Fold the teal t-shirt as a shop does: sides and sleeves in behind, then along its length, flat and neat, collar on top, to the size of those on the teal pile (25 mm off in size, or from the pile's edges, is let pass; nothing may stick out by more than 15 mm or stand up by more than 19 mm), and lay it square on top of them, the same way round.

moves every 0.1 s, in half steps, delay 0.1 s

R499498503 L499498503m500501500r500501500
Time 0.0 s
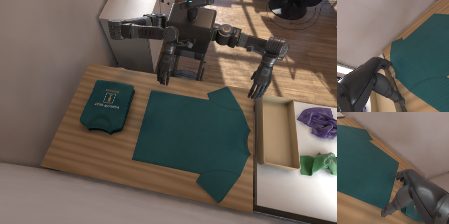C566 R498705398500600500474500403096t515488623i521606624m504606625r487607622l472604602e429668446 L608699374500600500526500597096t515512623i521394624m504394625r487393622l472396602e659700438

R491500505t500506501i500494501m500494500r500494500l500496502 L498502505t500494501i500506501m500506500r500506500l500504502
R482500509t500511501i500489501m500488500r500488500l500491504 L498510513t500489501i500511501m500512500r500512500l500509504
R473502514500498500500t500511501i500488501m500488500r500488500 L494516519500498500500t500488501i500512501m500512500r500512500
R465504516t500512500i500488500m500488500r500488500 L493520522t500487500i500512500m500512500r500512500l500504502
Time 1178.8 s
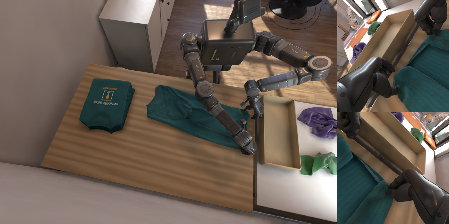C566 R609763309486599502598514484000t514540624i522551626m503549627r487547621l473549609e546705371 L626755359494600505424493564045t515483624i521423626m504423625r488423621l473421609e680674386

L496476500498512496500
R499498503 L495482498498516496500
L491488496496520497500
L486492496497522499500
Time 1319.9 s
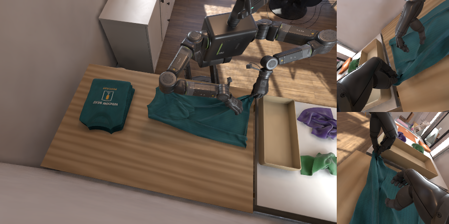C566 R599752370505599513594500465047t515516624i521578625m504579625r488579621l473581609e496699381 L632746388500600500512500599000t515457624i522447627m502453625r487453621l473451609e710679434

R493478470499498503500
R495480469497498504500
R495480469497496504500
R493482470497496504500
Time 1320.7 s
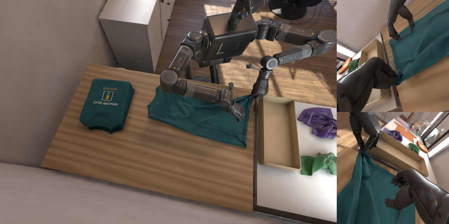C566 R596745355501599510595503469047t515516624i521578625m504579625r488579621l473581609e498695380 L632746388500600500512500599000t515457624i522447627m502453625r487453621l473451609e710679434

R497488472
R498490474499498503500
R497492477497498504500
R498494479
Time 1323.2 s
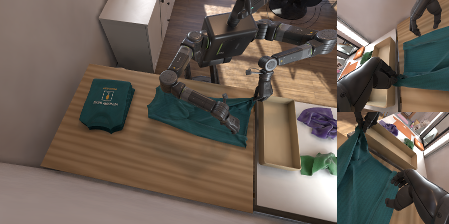C566 R584741335496600505596505473047t515516624i521578625m504579625r488579621l473581609e498695380 L629732374500600500480500598000t515457624i522447627m502453625r487453621l473451609e699670425

R478498484496498502500 L490478464498486501500e473484483
R478498484 L492480464499486498500
R478496484 L490484464499486498500
R478496484497498499500 L490486464500486500500
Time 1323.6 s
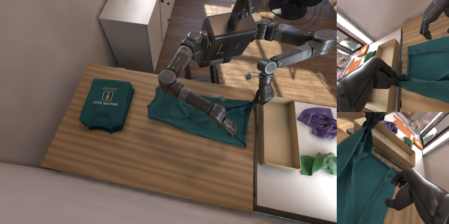C566 R578741330495600503596505473047t515516624i521578625m504579625r488579621l473581609e496695381 L626727365500600500468500595000t515457624i522447627m502453625r487453621l473451609e691666420

R477498487 L490488464500486500500
R477498487 L490488464498488501500
R476498485 L488490465498490501500
R475500486498498501500 L488492464500490500500
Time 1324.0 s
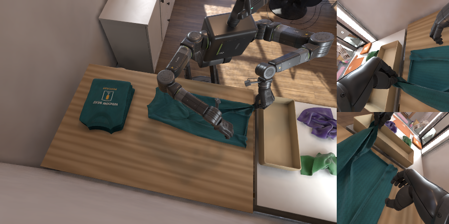C566 R574741327496600502597505474047t515516624i521578625m504579625r488579621l473581609e495696382 L624726358500600500460500592000t515457624i522447627m502453625r487453621l473451609e686666416

R476500488 L486492465500490500500
R476500488500498500500 L486492465498490501500
R478500489 L487494466498490501500e463498481
R478500489 L487496466500490500500
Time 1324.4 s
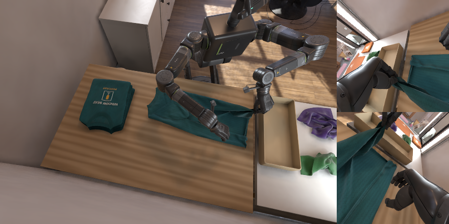C566 R568742324496600502597505476047t515516624i521578625m504579625r488579621l473581609e493697383 L621725349500600500453500588000t515457624i522447627m502453625r487453621l473451609e677667411

R477498492 L488496468499492498500
R477500492500498500500 L489498470497492499500
R480498492 L491498471498492501500
R481498494 L491500471500494500500
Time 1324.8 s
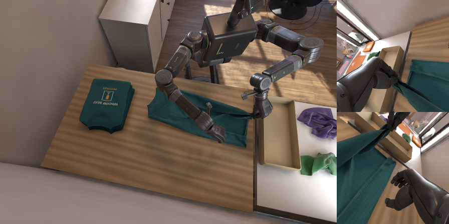C566 R563742321496600502597504477047t515516624i521578625m504579625r488579621l473581609e493698383 L618724342500600500448501585000t515457624i523447627m502453625r487453621l473451609e672667408

R481498494e496494502 L490504473500494500500
R481498494 L490504476498494501500
R484496495 L493504479498494501500
R485496497 L493504479
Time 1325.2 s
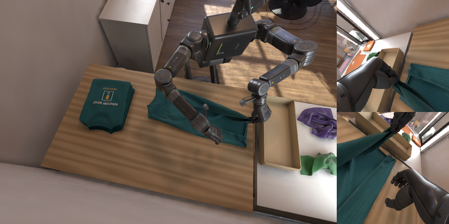C566 R559743320496600502597505477047t515516624i521578625m504579625r488579621l473581609e492697384 L615725336500600500444500583000t515457624i523447627m502453625r487453621l473451609e666669405

R485496497 L494506480500496500500
R486498499 L494506480500494500500
R487498500501498502500 L493504483
R488498499 L495502487497496499500
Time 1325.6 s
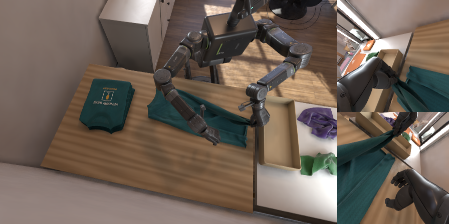C566 R555743319495600502597505477047t515516624i521578625m504579625r488579621l473581609e490697385 L614727331500600500441500581000t515457624i523447627m502453625r487453621l473451609e660672403

R496496500 L499502494
L500500500500500500500
hold
L502496504
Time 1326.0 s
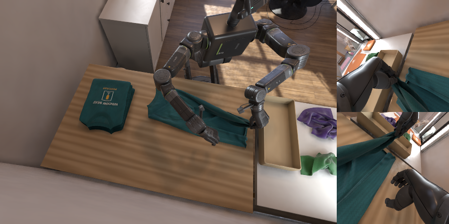C566 R554742318495600502597505477047t515516624i521578625m504579625r488579621l473581609e491697385 L613728330501600500441500580000t515457624i523447627m502453625r487453621l473451609e658673402

hold
hold
L504496503
R502496504
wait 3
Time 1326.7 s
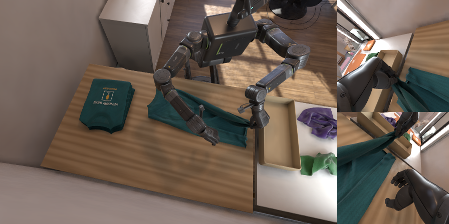C566 R554742318495600502597505477047t515516624i521578625m504579625r488579621l473581609e490697385 L613728330500600500441500580000t515457624i523447627m502453625r487453621l473451609e659673403

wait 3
L508498507
L513496511
L516496514
L516496517500502500500e517490507
L517496516
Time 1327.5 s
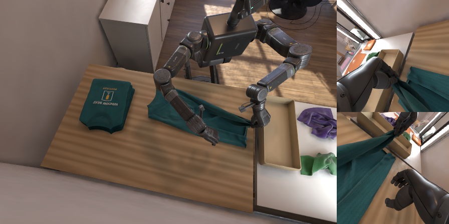C566 R554742318495600502597505477047t515516624i521578625m504579625r488579621l473581609e490697385 L615727331500600500441501580000t515457624i523447627m502453625r487453621l473451609e661672403

L517496518500502500500
L517496520500504500500
L517496520
L518496522501502502500
